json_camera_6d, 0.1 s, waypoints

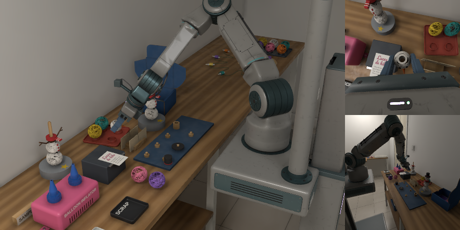R -205 38 1645, -58 68 46, 16 -46 88, 40. Base. Camera 952, -1 -89 -46
{"arm": {"position": [-0.205, 0.038, 1.645], "rotation": [-0.801, -0.578, -0.157, 0.158, -0.457, 0.876], "gripper": 0.040}, "base": [0.000, 0.000, 0.000]}

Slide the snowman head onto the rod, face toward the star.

{"arm": {"position": [-0.273, 0.008, 1.611], "rotation": [-0.790, -0.601, -0.120, 0.211, -0.451, 0.867], "gripper": 0.038}, "base": [0.000, 0.000, -0.001]}
